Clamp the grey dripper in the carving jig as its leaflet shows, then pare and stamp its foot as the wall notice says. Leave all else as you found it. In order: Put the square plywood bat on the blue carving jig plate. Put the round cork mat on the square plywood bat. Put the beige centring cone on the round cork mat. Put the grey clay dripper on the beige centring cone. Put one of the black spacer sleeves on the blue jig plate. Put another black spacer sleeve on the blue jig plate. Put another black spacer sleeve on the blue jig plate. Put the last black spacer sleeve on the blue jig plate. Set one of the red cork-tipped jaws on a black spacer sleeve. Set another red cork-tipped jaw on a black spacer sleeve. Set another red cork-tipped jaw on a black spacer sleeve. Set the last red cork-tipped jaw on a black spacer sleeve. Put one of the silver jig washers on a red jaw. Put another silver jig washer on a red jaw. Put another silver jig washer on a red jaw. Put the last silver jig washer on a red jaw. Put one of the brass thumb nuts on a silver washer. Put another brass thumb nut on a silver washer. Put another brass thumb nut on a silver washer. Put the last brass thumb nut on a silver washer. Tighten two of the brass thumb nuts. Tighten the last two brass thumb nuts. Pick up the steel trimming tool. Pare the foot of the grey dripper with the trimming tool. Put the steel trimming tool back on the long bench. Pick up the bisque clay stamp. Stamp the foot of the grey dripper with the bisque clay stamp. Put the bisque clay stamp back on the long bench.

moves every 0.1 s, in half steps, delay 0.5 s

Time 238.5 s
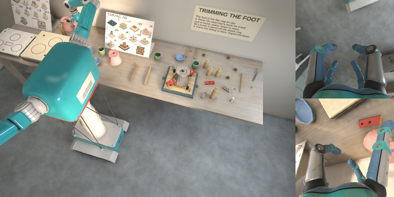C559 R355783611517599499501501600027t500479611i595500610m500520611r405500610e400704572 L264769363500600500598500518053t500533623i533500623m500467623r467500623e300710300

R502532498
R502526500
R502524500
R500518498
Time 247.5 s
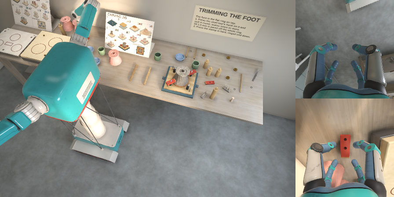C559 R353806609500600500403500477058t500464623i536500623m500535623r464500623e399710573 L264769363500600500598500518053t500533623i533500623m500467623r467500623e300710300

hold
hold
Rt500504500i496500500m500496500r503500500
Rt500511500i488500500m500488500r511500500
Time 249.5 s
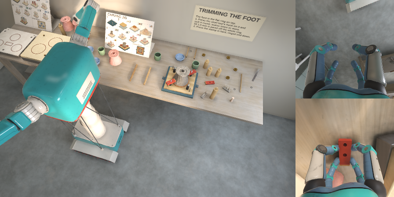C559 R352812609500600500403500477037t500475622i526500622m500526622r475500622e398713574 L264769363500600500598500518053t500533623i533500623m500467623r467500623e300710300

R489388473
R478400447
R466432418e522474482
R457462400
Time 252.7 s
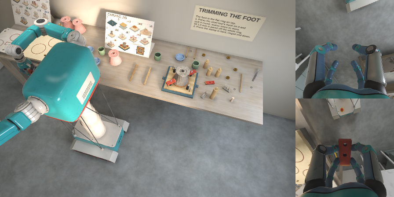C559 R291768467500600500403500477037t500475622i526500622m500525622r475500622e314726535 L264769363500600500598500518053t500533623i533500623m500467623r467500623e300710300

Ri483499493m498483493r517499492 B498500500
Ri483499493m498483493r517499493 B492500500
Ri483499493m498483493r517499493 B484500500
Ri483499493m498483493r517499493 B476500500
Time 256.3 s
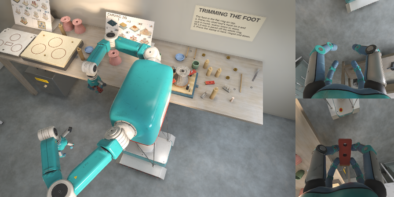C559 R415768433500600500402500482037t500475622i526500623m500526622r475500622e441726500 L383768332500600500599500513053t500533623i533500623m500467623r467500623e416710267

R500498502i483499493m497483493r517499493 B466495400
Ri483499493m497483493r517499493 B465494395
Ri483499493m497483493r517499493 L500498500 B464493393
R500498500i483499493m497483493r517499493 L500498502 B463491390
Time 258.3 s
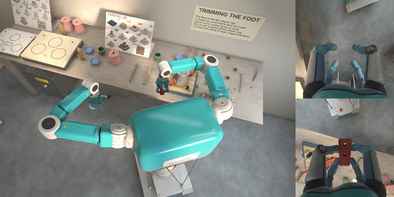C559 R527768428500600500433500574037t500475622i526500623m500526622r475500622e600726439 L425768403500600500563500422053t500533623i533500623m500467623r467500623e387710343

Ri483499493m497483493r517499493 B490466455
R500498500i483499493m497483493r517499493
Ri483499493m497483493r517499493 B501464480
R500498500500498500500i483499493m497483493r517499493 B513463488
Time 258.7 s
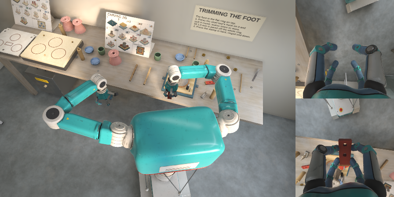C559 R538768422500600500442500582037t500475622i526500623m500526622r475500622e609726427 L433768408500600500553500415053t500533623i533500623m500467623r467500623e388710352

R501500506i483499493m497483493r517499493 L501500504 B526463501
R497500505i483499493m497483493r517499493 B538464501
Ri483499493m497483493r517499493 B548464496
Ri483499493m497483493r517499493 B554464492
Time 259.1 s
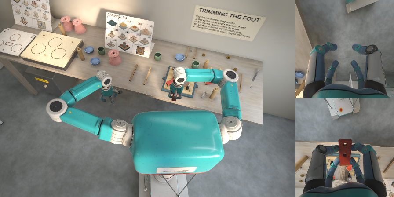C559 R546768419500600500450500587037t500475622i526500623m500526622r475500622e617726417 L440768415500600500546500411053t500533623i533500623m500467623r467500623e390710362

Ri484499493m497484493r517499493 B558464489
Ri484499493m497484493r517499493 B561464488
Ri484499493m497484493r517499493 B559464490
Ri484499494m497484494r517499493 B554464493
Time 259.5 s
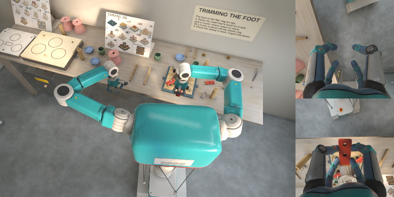C559 R554768432500600500457500590037t500475622i526500623m500526622r475500622e626726427 L448769438500600500538500407053t500533623i533500623m500467623r467500623e395710395

Ri484499494m497484494r517499493 B546464498
Ri484499494m497484494r517499493 B536463504
Ri484499494m497483494r517499493 B523463510
Ri484499494m497483494r517499493 L497496493 B509462516
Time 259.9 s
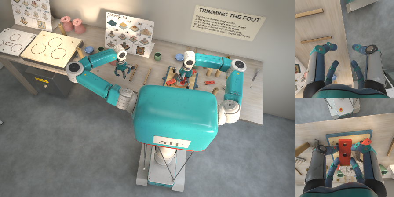C559 R564768454500600500465500594037t500475622i526500623m500526622r475500622e634726440 L458769468500600500530500405053t500533623i533500623m500467623r467500623e401710425

Ri484499494m497483494r517499493
Ri484499493m497483493r517499493
Ri483499494m497483493r517499493
Ri484499494m497483493r517499493
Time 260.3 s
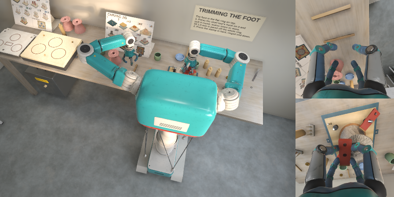C559 R574769475500600500473500596037t500475622i526500623m500526622r475500622e643726455 L471769498500600499522500402053t500533623i533500623m500467623r467500623e410710460

Ri484499494m497483493r517499493 L502498500
Ri483499493m497483493r517499493
Ri483499493m497483493r517499493
Ri483499493m497483493r517499493
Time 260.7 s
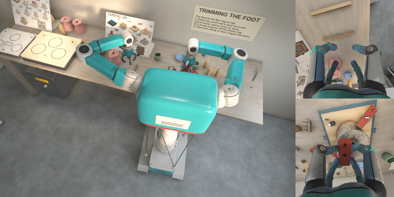C559 R571768477500600500468500595037t500475622i526500623m500526623r475500622e641726461 L466769494500600500527500404053t500533623i533500623m500467623r467500623e407710453

Ri484499494m497483493r517499493
Ri484499494m497483493r517499493 B500500500
R502498488500488500500i484499494m497483493r517499493
R504500480500474500500i484499494m497483493r517499493
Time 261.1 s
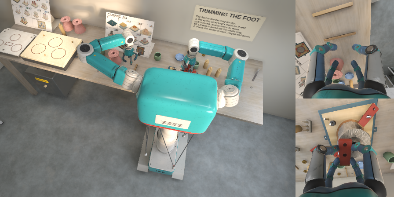C559 R572768477500600500469500595037t500475622i526500623m500526623r475500622e642726459 L468769496500600500525500403053t500533623i533500623m500467623r467500623e408710455

R508500463500456500500i484499494m497483493r517499493 L502496498
R510500449500442500500i484499494m497483493r517499493
R513504445500432500500i484499494m497483493r517499493 L500498498
R513506447500426500500i484499494m497483493r517499493 L498500500
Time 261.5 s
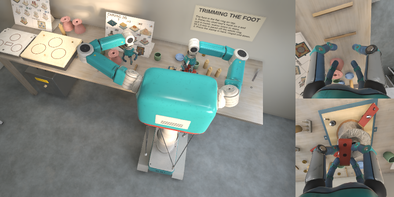C559 R572768478500600500468500595037t500475622i526500623m500526623r475500622e642726461 L467769496500600500526500404053t500533623i533500623m500467623r467500623e408710455

R511506445500424498500i484499494m497483493r517499493
R511508443500428498500i484499494m497483493r517499493
R508530459500450500500i484499494m497483493r517499493 L498496498
R504554482498476500500i484499494m497483493r517499493
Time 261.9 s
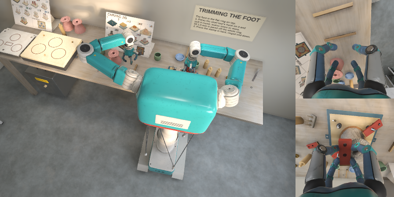C559 R574769469500600500437500578037t500475622i526500623m500526623r475500622e645727458 L468769496500600500525500403053t500533623i533500623m500467623r467500623e408710456

R501560494498492500500i484499494m497483493r517499493
R498550498i484499494m497483493r517499493
R498530498i484499494m497483493r517499493
Ri484499494m497483493r517499493
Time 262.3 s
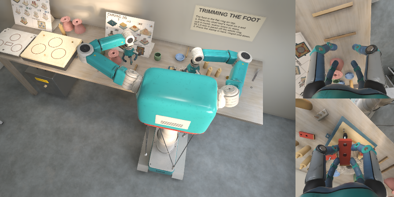C559 R576771459500600501408500540037t500475622i526500623m500526623r475500622e648729456 L468769496500600500525500403053t500533623i533500623m500467623r467500623e408710456

R500500500i484499494m497483493r517499493
Ri484499494m497483493r517499493
Ri484499494m497483493r517499493
R499504504i484499494m497483493r517499493
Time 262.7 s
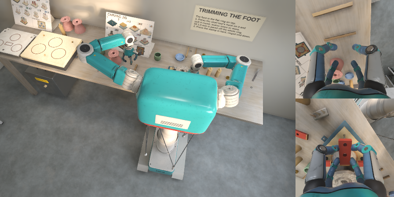C559 R577783456500600500404500530037t500475622i526500623m500526623r475500622e649736455 L468769496500600500525500403053t500533623i533500623m500467623r467500623e408710455

R496512507i484499494m497483493r517499493
R496516507i484499494m497483493r517499493
R497516504i484499494m496483493r517499493
R500514502i484499494m496483493r517499493
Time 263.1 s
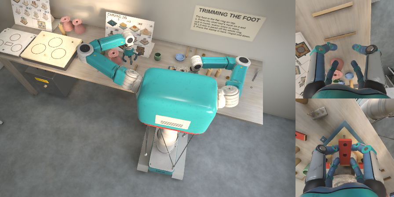C559 R577785456500600500405500530037t500475622i526500623m500526623r475500622e649737454 L468769496500600500525500403053t500533623i533500623m500467623r467500623e408710455

R500512500i484499494m496483493r517499493
R500508500i484499494m496483493r517499493
Ri484499494m496483493r517499493
Ri484499494m496483493r517499493
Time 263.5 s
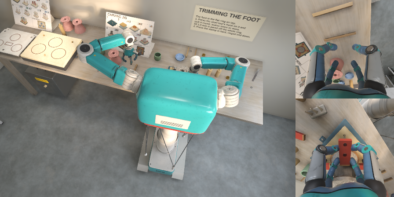C559 R576787458500600500405500530037t500475622i526500623m500526623r475500622e649739454 L468769496500600500525500403053t500533623i533500623m500467623r467500623e408710455

Ri484499494m496483493r517499493
Ri484499494m496483493r517499493
Ri484499494m496483493r517499493
R500504498i484499494m496483493r517499493
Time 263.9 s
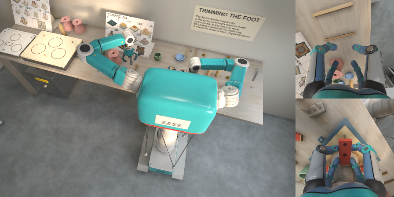C559 R576790458500600500405500530037t500475622i526500623m500526623r475500622e649740454 L468769496500600500525500403053t500533623i533500623m500467623r467500623e408710455

R500518498i484499494m496483493r517499493
R498528498i484499494m496483493r517499493
R498528498i484499494m496483493r517499493
R500518498i484499494m496483493r517499493
R500508498i484499494m496483493r517499493
R500502498i484499494m496483493r517499493
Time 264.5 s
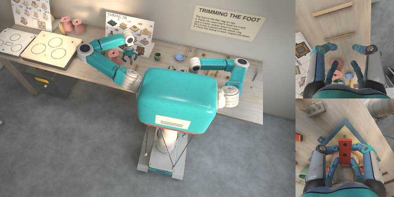C559 R576791458500600500405500530037t500475622i526500623m500526623r475500622e649741454 L468769496500600500525500403053t500533623i533500623m500467623r467500623e408710455

Ri484499494m496483493r517499493
Ri484499494m496483493r517499493
Rt500507497i490499496m498489496r511499496
Rt500501500i498500500m500498500r502500500
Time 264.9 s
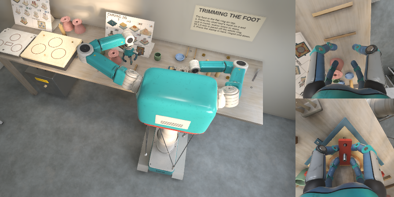C559 R576797458500600500405500530037t500475622i526500623m500526623r475500622e648744453 L468769496500600500525500403053t500533623i533500623m500467623r467500623e408710455

Rt500499500i501500500m500501500r499500500
Rt500498500i502500500m500502500r498500500
Rt500497500i503500500m500503500r497500500
Rt500495500i504500500m500505500r495500500
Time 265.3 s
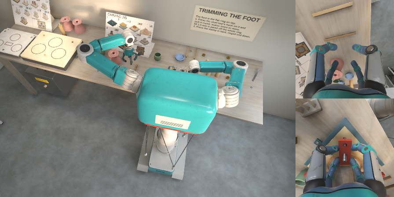C559 R576797458500600500405500530037t500475622i526500623m500526623r475500622e648744453 L468769496500600500525500403053t500533623i533500623m500467623r467500623e408710455

Rt500494500i505500500m500505500r494500500
Ri503500500r496500500
hold
Rt500499501
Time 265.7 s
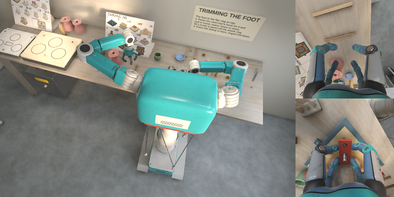C559 R576797458500600500405500530042t500473622i529500623m500528623r472500623e648744453 L468769496500600500525500403053t500533623i533500623m500467623r467500623e408710455

hold
hold
hold
R500472498t500498500i503500500m500502500r497500501
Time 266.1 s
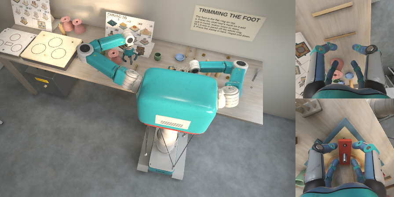C559 R576797458500600500405500530053t500467622i533500623m500533623r467500623e649744453 L468769496500600500525500403053t500533623i533500623m500467623r467500623e408710455

R503444495
R506414491m500502500
R512398492500502500500r499500500
R541406508500510500500
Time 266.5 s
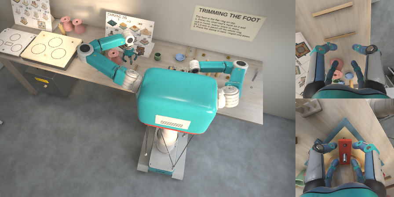C559 R576797458500600500405500530053t500467623i533500623m500533623r467500623e649744453 L468769496500600500525500403053t500533623i533500623m500467623r467500623e408710455

R576430528500518500500
R602460539500526500500
R613484545500528500500
R617498546500530498500
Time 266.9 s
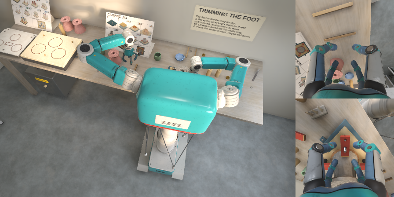C559 R578781457500600500405500530057t500465623i536500623m500535623r465500624e650735454 L468769496500600500525500403053t500533623i533500623m500467623r467500623e408710455

R615504546500530498500
R606524542500526500500
R589548536500520500500
R558572524500514498500
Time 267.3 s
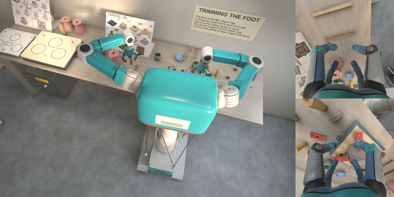C559 R594771463499600500410500544057t500465623i536500623m500535623r464500623e662728447 L468769496500600500525500403053t500533623i533500623m500467623r467500623e408710455

R530586512502508498500
R509590504502504500500
R502586500
R498572498
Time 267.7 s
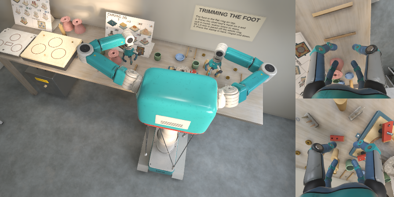C559 R618775473499600500421500561057t500465623i536500623m500535623r464500623e675727431 L468769496500600500525500403053t500533623i533500623m500467623r467500623e408710455

R498556498
R500528498
R498508498
hold
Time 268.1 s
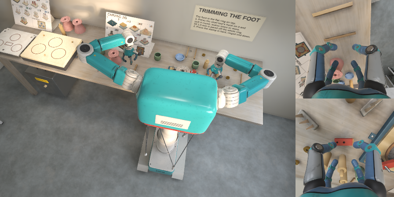C559 R624794476500600500424500565057t500465623i536500623m500535623r464500623e678735426 L468769496500600500525500403053t500533623i533500623m500467623r467500623e408710455

hold
R500496500 L500498498
hold
R502504502
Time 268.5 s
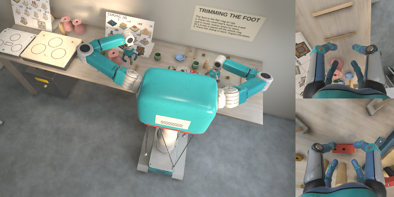C559 R625804475500600500424500565057t500465623i536500623m500535623r464500623e677741426 L468769496500600500525500403053t500533623i533500623m500467623r467500623e408710455

R501518504
R502528502
R504528503
R502524500
